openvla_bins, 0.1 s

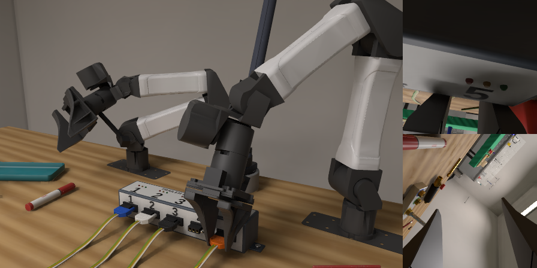R -320 17 883, -48 47 -74, 58 -47 -67, 75. L 31 184 630, -26 95 -17, 86 15 -48, 31. Camera 1163, 0 -97 -25

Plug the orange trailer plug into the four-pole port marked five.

128 128 128 128 128 128 255 128 128 128 128 128 128 157
